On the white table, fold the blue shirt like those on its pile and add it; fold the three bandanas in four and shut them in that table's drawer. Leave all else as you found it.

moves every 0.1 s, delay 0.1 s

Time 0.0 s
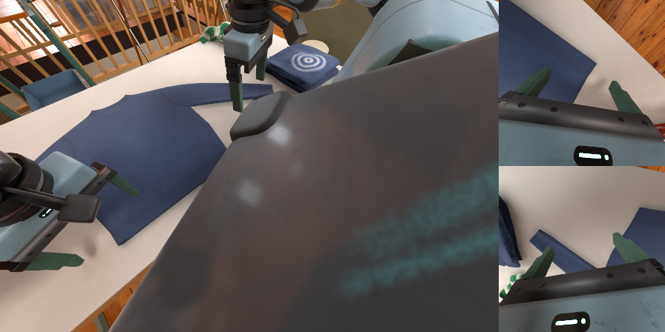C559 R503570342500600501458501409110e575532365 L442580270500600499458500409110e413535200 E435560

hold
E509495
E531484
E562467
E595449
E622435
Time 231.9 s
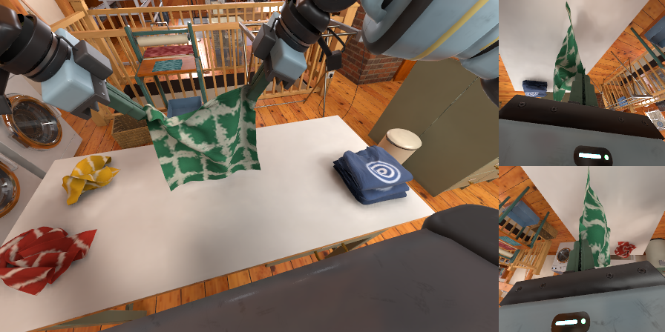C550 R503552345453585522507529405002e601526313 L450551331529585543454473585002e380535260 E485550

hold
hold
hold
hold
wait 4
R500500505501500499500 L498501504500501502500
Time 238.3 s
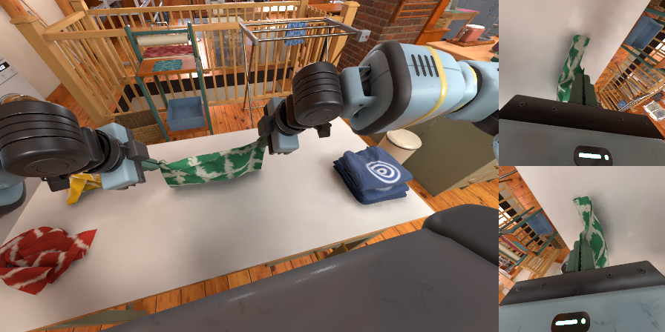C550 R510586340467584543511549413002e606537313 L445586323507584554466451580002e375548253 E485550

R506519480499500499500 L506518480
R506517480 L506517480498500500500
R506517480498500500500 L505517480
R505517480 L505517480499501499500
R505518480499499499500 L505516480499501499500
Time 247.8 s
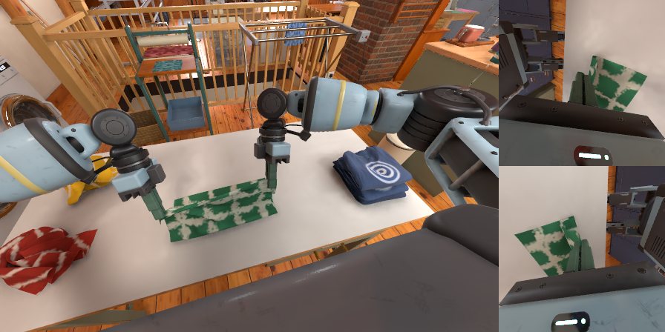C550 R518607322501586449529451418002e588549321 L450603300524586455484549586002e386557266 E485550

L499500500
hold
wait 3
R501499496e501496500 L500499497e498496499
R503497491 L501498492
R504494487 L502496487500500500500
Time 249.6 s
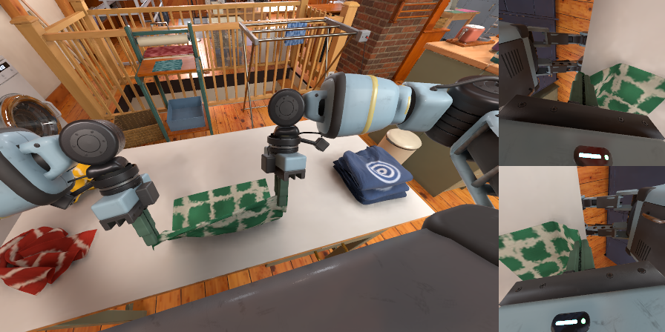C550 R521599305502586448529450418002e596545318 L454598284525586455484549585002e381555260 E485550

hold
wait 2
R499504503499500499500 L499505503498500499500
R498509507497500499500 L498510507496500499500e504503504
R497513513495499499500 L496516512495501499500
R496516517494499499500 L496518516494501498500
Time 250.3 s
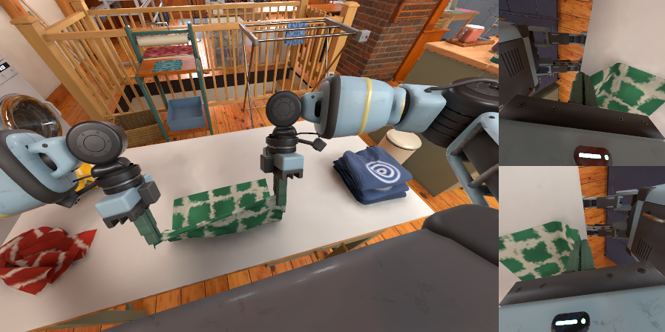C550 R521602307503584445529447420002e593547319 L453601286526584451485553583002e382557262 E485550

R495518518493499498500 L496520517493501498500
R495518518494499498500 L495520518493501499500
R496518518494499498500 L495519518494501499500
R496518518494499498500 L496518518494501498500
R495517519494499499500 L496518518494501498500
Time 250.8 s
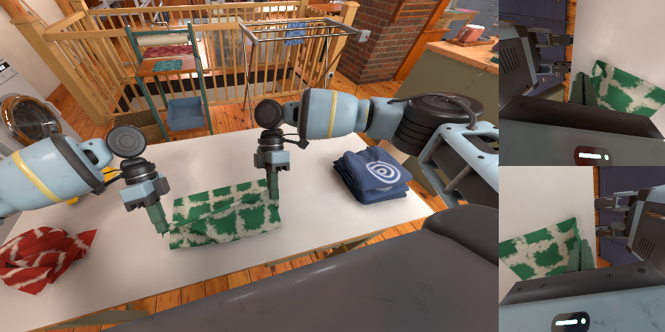C550 R518612317507576435528436428002e583555321 L451611296527576441489564576002e390564268 E485550

R494517520495499499500e474509503 L495517519494501499500
R495517521495499498500 L495516519495501499500
R495517521495499498500 L496516519495501499500e523501516
R495517521495499499500 L496516520495501499500e526498518
R495516522496499499500 L495514520495501499500e529501518
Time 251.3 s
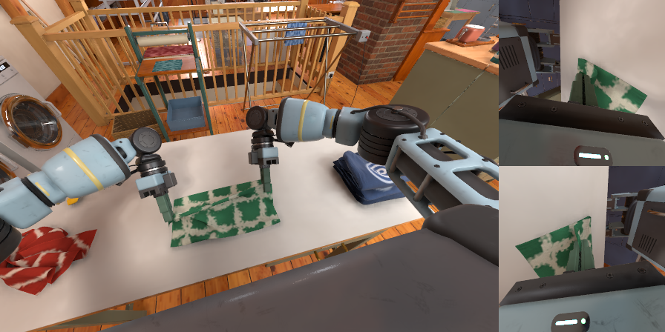C550 R516621328510568427528428437002e566562322 L448621306528568432492572569002e403567276 E485550

R496513518497499499500 L496512516496501499500
R497509513498500499500 L498508511497500499500
R499505507499500499500 L499504505
L499501502
hold
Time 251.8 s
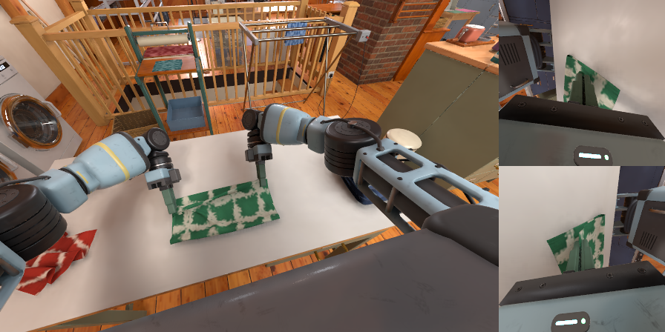C550 R514626335512564424527424441002e554566320 L447625313529563428494576564002e412569281 E485550

hold
hold
R500500500500500500516 L500500500500500500516
hold
hold
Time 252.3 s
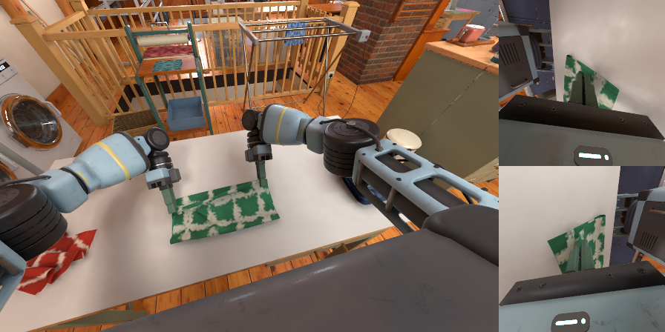C550 R514626335512564424527424440016e554566320 L447625313529563428494576565016e412568281 E485550

hold
hold
hold
R499499501502501501500 L500500501503500501500
R498499502504501502500 L499500503507500503500
R498499504506501502500 L499500505511499503500
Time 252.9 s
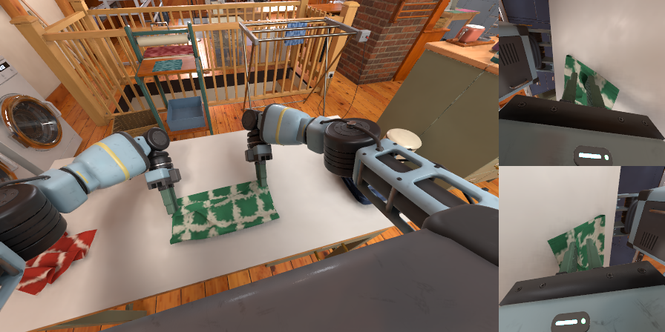C550 R514626335511565425527425440018e555565320 L447625313529565429493575566018e411568280 E485550

R498500506508501502500 L498501506513498504500
R498499507509502503500 L498501506514498504500
R499499507510502503500 L498502507514498504500
R499500507510502502500 L499502507514498503500
R498501508509501502500 L498503507515498503500e483491491
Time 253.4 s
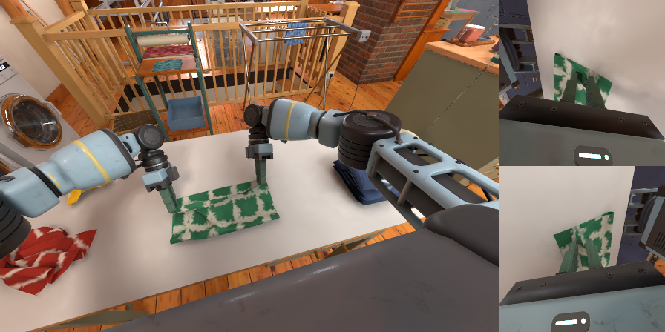C550 R513626338506577437529438427018e564561322 L446626317525583450485554583018e399563275 E485550

R498501509509501503500 L497503508515498504500
R498500509510502503500 L497502509514498504500
R498501511511502503500e512490501 L498502510512498503500
R497500512512502503500 L497501513511498503500
R497500514512502503500 L495501516510498503500
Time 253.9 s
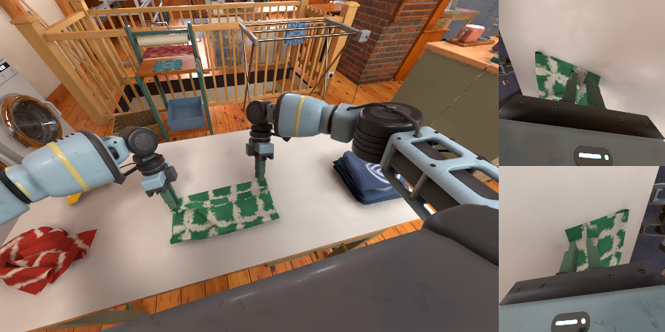C550 R512626344500588453529455416018e570557323 L444627322520594474479530593018e393560272 E485550

R497501515512502504500 L494501517509499502500
R497501517513502504500 L494501520510499502500
R496500517513502503500 L494501521510499502500
R496500514510501502500 L494500518507499502500
R497501510507501502500 L496500513505499502500
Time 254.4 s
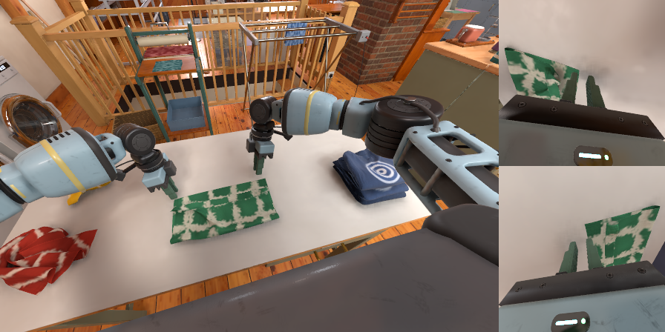C550 R510627352493597475528478407018e575554323 L441628332516598491476512596018e393560272 E485550

R499501506 L498500507
hold
hold
L500500500
R500499500501500500514 L500499500501501500500
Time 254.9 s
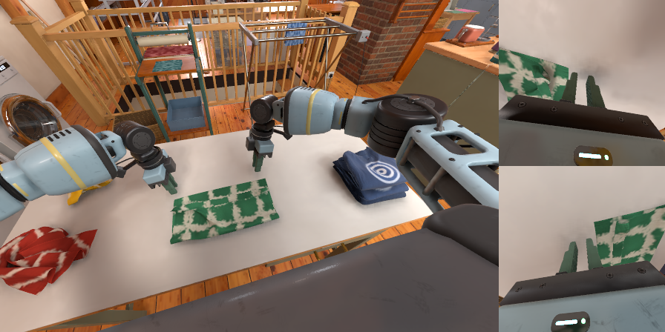C550 R509627355491597479528482406018e575554322 L440628335515599495475509596018e394559272 E485550

R501493499502499501500 L500493499502503500500e497493500
R502486498503497501500 L500485499502506500500
R503479496505496502500e515484499 L501477498503510500500
R504476493507495503500e520481498 L501474497504512499500
R505478492508493502500 L501477496504514500500
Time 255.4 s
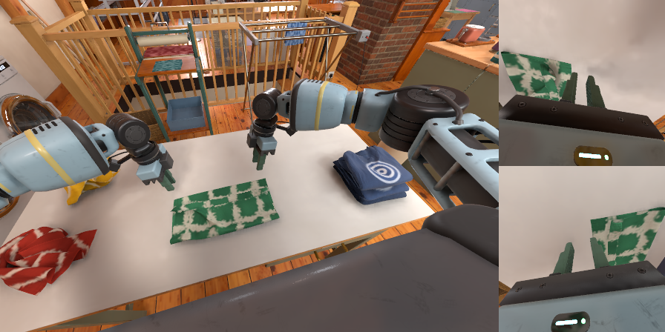C550 R510618353489598487534491406032e582548322 L440618334515599498489504599018e391554270 E485550

R506482491508491502500 L501481496503514501500
R506484491507490502500 L500484495503514501500
R507486490507490501500 L499485495503515501500
R507487488507491501500 L498487494502515502500
R508487487507491502500 L498488493502514502500
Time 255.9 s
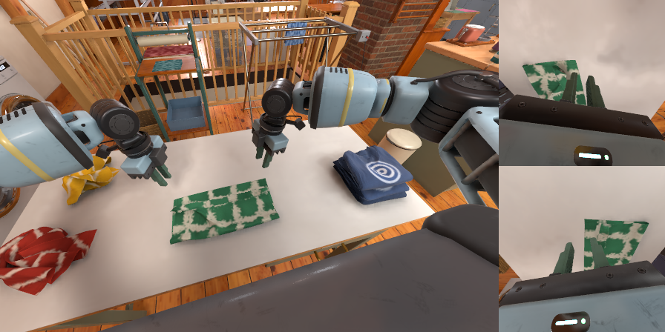C550 R514609347487599499550506414032e592543319 L440609331512599500517498599018e388550269 E485550

R509489487507490502500 L498489493502514501500
R509491486507490501500 L498490492502514501500e494492494
R509493485507491501500 L497493491502515501500e494492494
R509495485507491501500 L496495492502514501500
R508498487506492501500 L497498493502511501500
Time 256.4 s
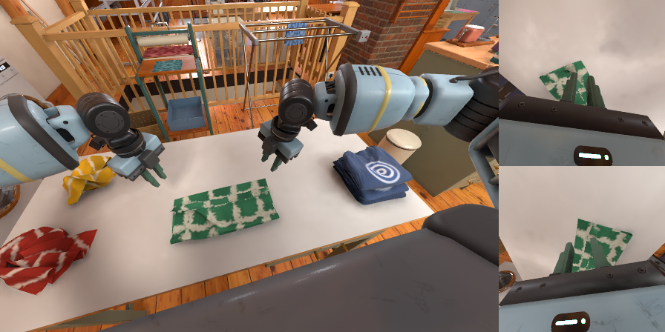C550 R519605340484598510564519426032e602540315 L439605327510600502543494590018e385547266 E485550

R506499490504495501500 L498498495501508501500
R504500494502498501500 L499500497500504501500
hold
L500500500500500500500
hold
hold
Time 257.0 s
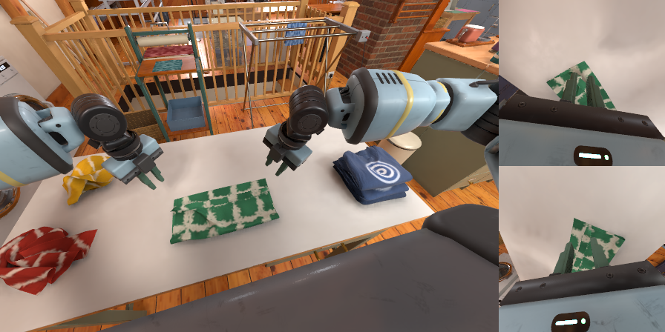C550 R520604337482597514567523430032e606540314 L438604325509600502550494586018e384546265 E485550

B499502494
B496507483
B494512470
B492516459
L499500499 B490520449
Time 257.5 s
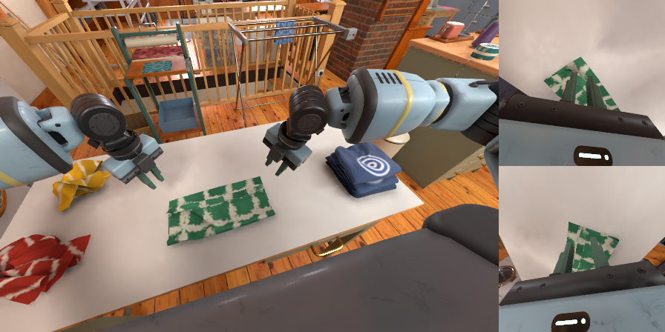C550 R520604337482597514567522430032e606540314 L438604325509600502550494587018e384546265 E485550

B488524441
B487527434
B486529428
B486531425
B486531424
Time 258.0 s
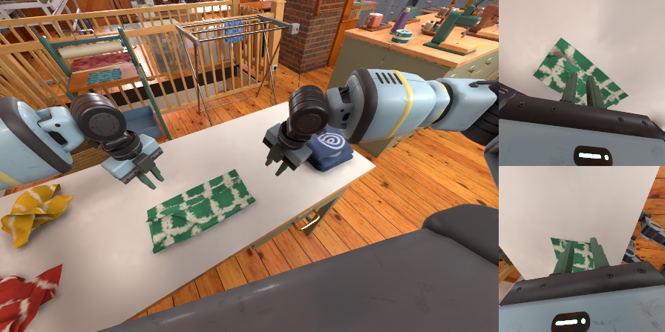C550 R520604337482597514567523430032e605540314 L438604325509600502550494587018e384546265 E485550

B486531425
B486530427
B487527431
B488525438
B490522446
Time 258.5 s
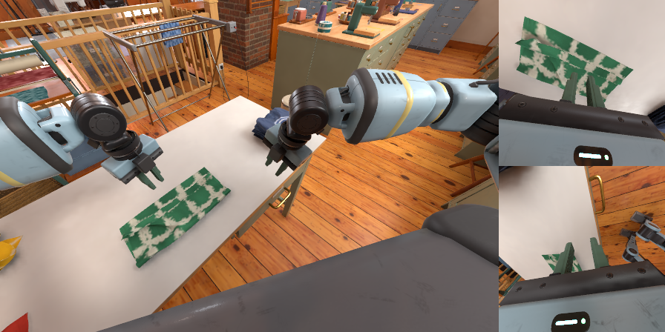C550 R520604337482597514567523430032e606540314 L438604325509600502550494587018e384546265 E485550

B492518456
B493513466
B495508478
B498503490
hold
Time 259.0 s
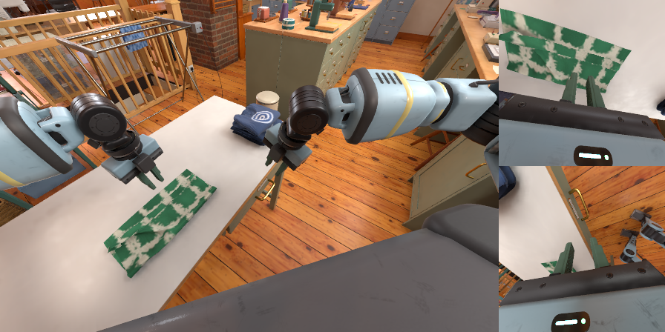C550 R520604337482597514567523430032e606540314 L438604325509600502550494587018e384546265 E485550

hold
hold
hold
R504504500502499502500
R509511501504497505500
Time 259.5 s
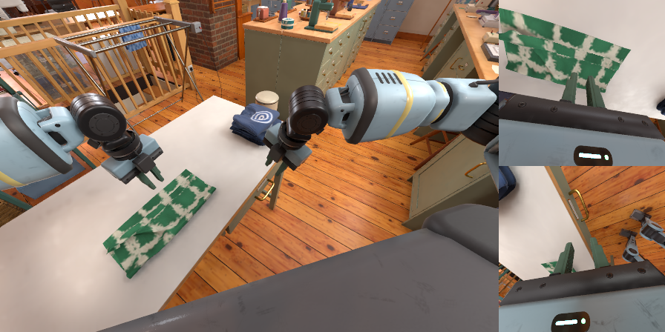C550 R521605337480597515568524430032e607541313 L438604325509600502550494587018e384546265 E485550

R515517501507495509500
R518521501509494511500
R518522501509493512500
R516522502509493512500
R514523502509493512500
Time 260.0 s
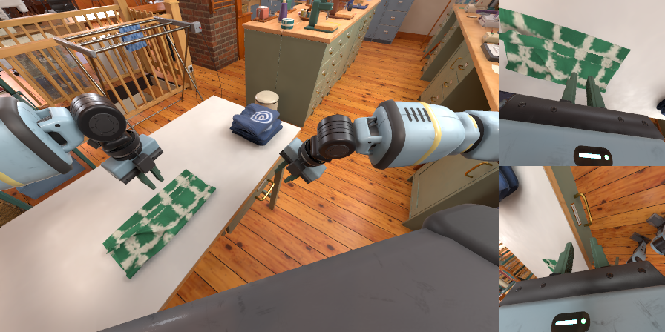C550 R530616338460588525568547444032e623550301 L438604325509600502550494587018e384546265 E485550

R512523502509493512500
R509522503510494512500
R506522504510495512500
R504523504510498512500
R502522503510501513500
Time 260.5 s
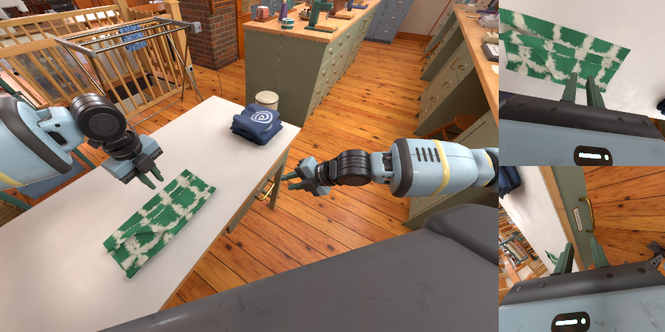C550 R534629339439571535560570461032e632557291 L438604325509600502550494587018e384546265 E485550

R501519502508502511500
R500515501507501509500
R500513502506501509500
R500513502506501508500
R500513501506501507500
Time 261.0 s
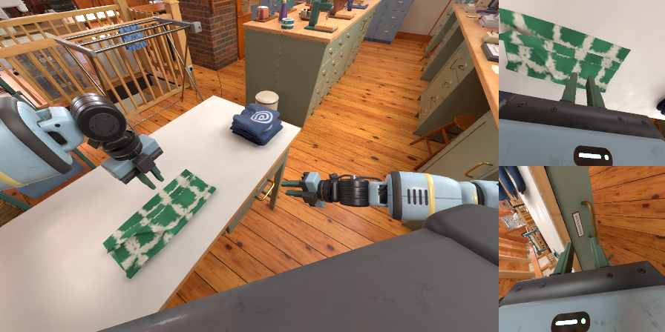C550 R534637340429555543546583469032e633568285 L438604325509600502550494587018e384546265 E485550

R499513501506501507500
R499513502506501508500
R499515502506501509500
R500516502507502509500
R499519503508502510500
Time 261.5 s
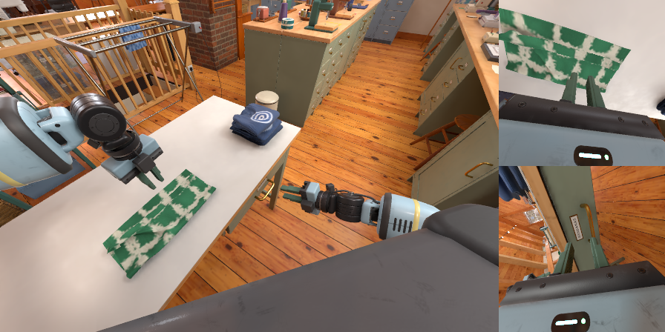C550 R534645340422537551530593480032e630591269 L438604325509600502550494587018e384546265 E485550

R496522506508502511500e472550466
R491523509507502510500e465546475
R485519511505501508500e466534490
R485511510504501505500e474521500
R492505505e488509501
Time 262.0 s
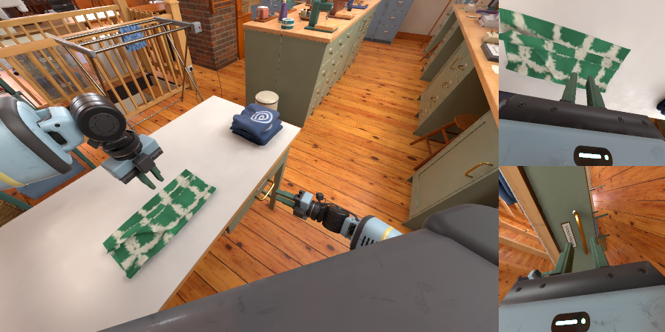C550 R528656345419518555515598490032e615611260 L438604325509600502550494587018e384546265 E485550

hold
R500499501500500500500
hold
R500500500
R496501502
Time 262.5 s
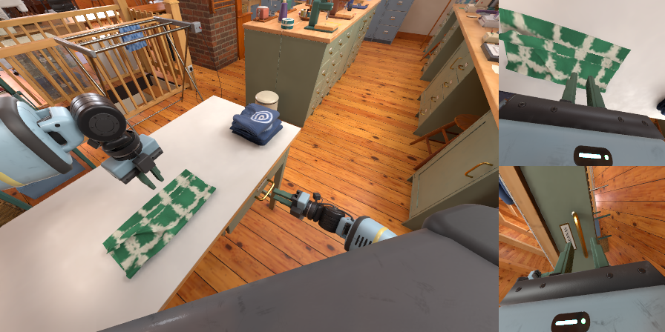C550 R528656345419517556514598490032e614611260 L438604325509600502550494587018e384546265 E485550

R487503509
R480505514
R477505516
R482504513
R491502506
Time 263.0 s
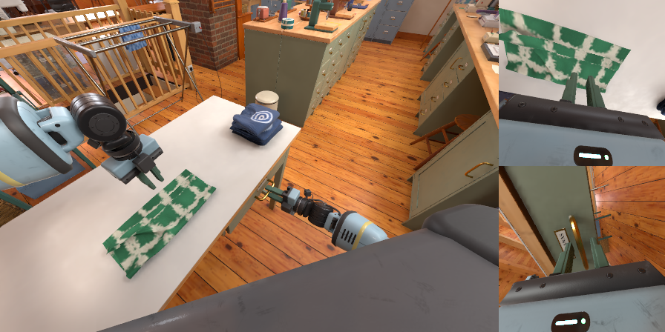C550 R519658352419517556514599490032e606614266 L438604325509600502550494587018e384546265 E485550

hold
hold
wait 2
R500500500500499500468
hold
hold
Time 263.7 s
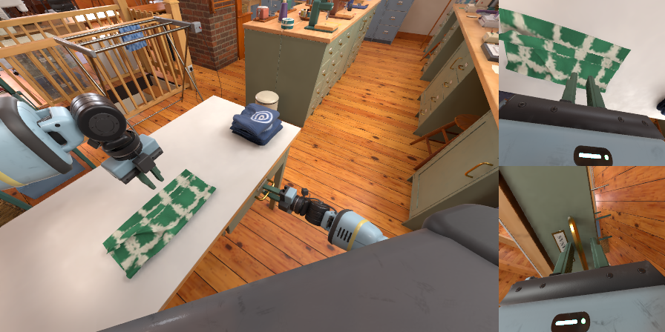C550 R518658352418517555514598490028e605614267 L438604325509600502550494587018e384546265 E485550

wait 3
R501501500
hold
hold
R501501499
R502501499
R504501497
R507501496
R509501494
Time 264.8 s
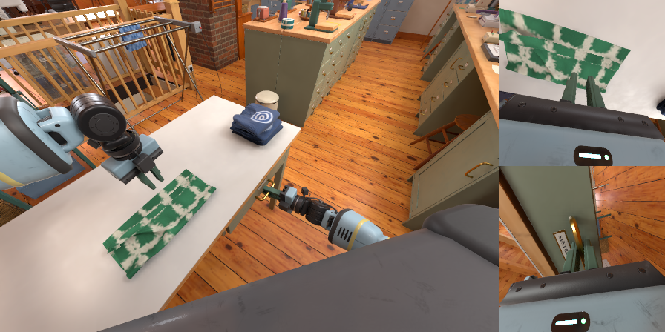C550 R518658351418517555515599491010e606614266 L438604325509600502550494587018e384546264 E485550

R511501493
R513501492
R515501490
R516501489
R517501489
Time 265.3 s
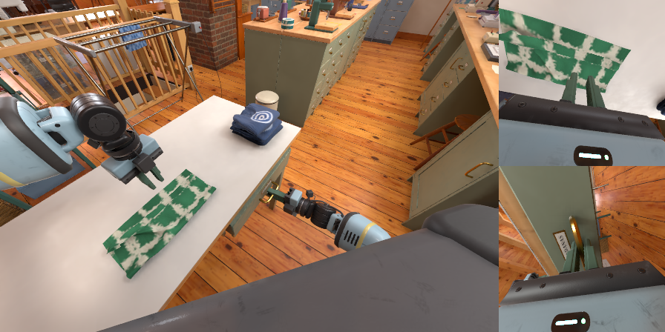C550 R524658348418517555515599491010e610613262 L438604325509600502550494587018e384546265 E485550

R518501488
R519501488
R518501488
R518501488
R518501488
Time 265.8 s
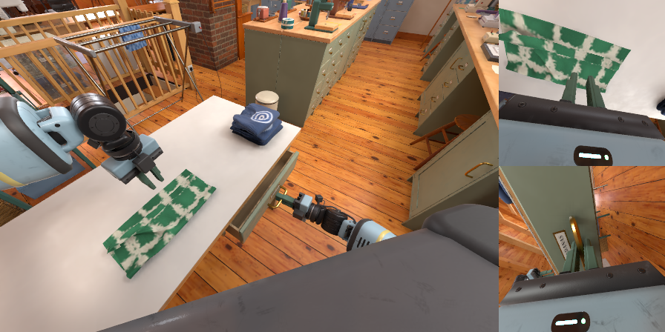C550 R531658343418517555515599491010e615611258 L438604325509600502550494587018e384546265 E485550

R518501488
R518501488
R518501488
R518501489
R518501489
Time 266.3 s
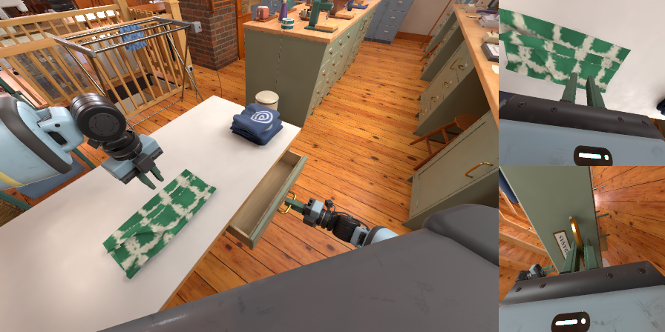C550 R539658337418517555515599491010e620609252 L438604325509600502550494587018e384546264 E485550

R519501488
R519501488
R518501489
R518501489
R518501489
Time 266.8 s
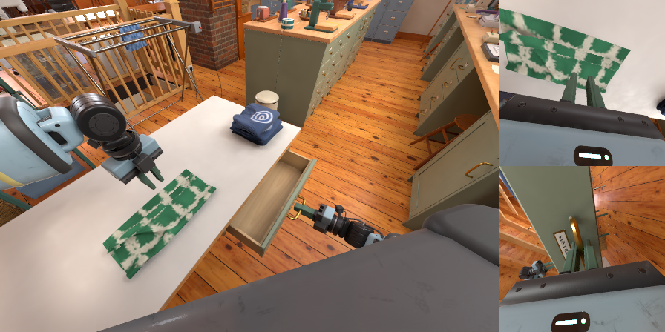C550 R548658331418517555515599491010e625605245 L438604325509600502550494587018e384546265 E485550

R518501489
R516501490
R514501492
R512501493
R511501494
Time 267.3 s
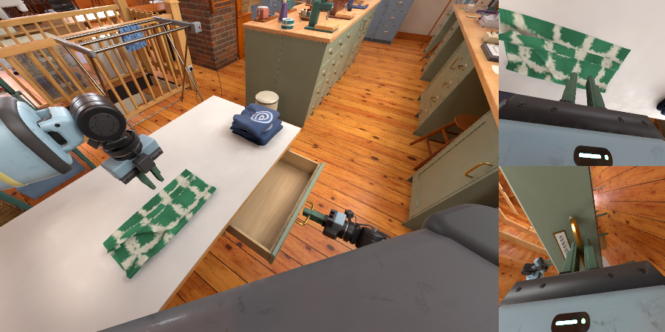C550 R555658326418517555515599491010e628602241 L438604325509600502550494587018e384546265 E485550

R508501496
hold
R504501499
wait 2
R505501498
R507501497
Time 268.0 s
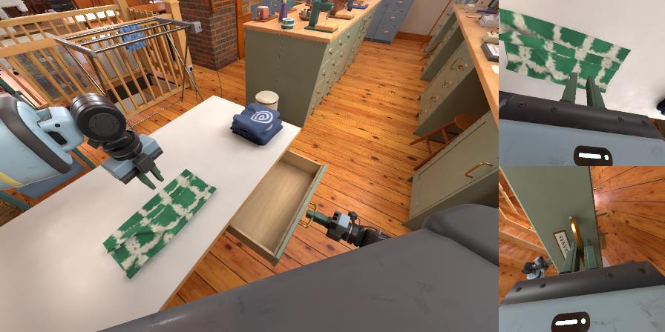C550 R557658325418517555515599491010e629601240 L438604325509600502550494587018e384546265 E485550

R508501496
R508501496
R508501496499501500500
R508501496
R508501496
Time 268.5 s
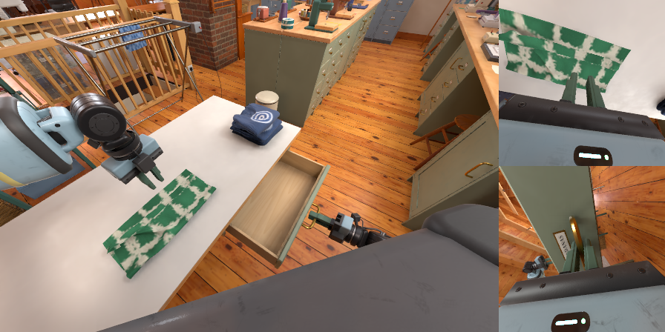C550 R559658323418517555515598491010e630600239 L438604325509600502550494587018e384546265 E485550

R508501496
R508501496
R508501496
R509501496
R509501496
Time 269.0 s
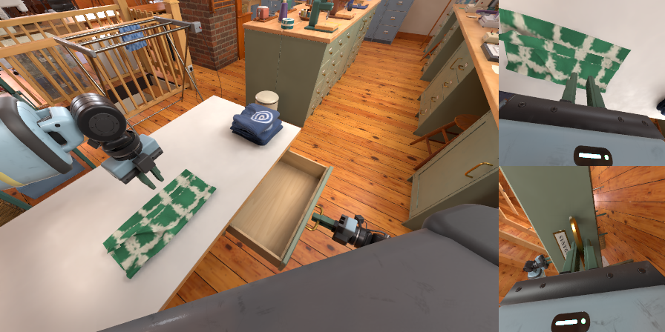C550 R562658322418517555515598491010e631599237 L438604325509600502550494587018e384546265 E485550

R508501496
R508501496
R508501496
R508501496
R508501496
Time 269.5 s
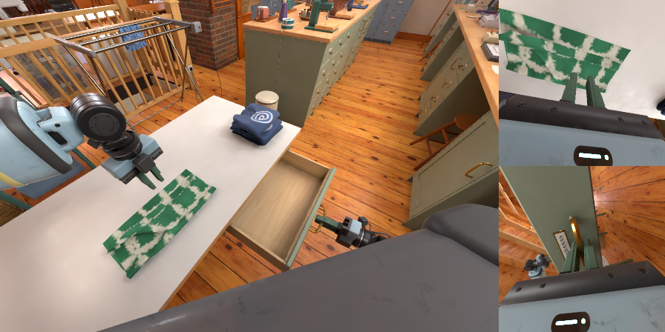C550 R564658320418517555515598491010e632598236 L438604325509600502550494587018e384546265 E485550

R509501496
R509501496
R508501496
R508501496
R508501496
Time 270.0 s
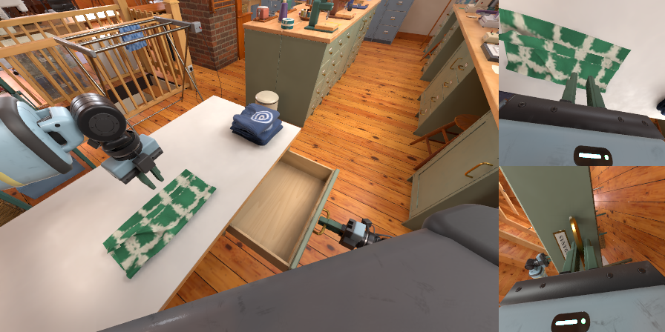C550 R567658318418517555515598491010e632597235 L438604325509600502550494587018e384546265 E485550

R509501496
R509501496
R508501496
R508501496
R508501496
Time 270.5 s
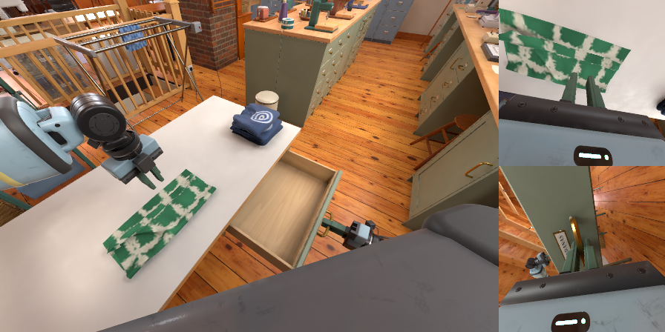C550 R570658316418517555515598491010e633596233 L438604325509600502550494587018e384546265 E485550

R509501496
R509501496
R509501496
R508501496
R508501496
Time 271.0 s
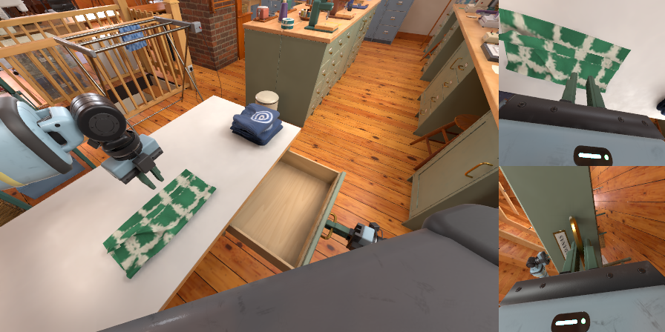C550 R572658315418517555515598491010e634595232 L438604325509600502550494587018e384546265 E485550

R508501496
R509501496
R510501495
R512501494
R501500500500500500500
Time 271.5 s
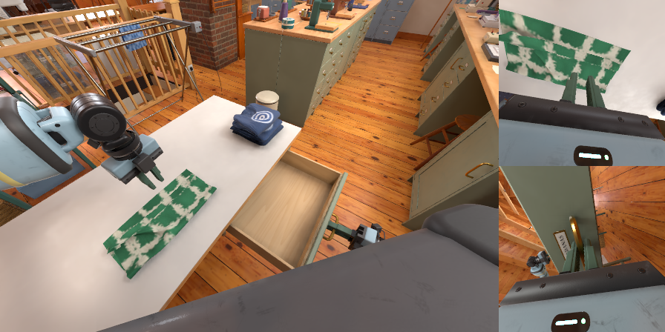C550 R574658313418517555515599491010e635594231 L438604325509600502550494587018e384546264 E485550

hold
hold
hold
hold
R500500500500500500524
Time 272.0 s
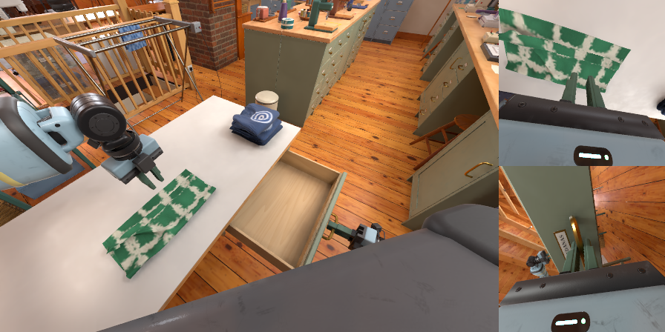C550 R573658314418517555515598491010e634594232 L438604325509600502550494587018e384546265 E485550

hold
hold
hold
hold
hold
R510500493499501501500
